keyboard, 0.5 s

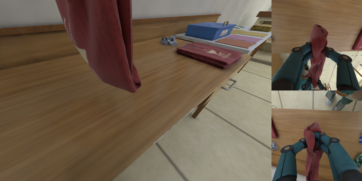R -54 -102 125, 17 98 12, -73 21 -65, 0, tips 0 -21 144, 12 -4 144, -12 -6 143. L -165 -127 278, 14 98 11, 78 -18 61, 4, tips 0 21 144, 12 -1 146, -12 0 145. Base. Head 0 42. Camera 1052, 0 67 74, 100 0 0

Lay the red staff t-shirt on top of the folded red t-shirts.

R> d12 r9 w6 i1 q2 l1 L> d6 r10 w1 i1 q2 l1 x4
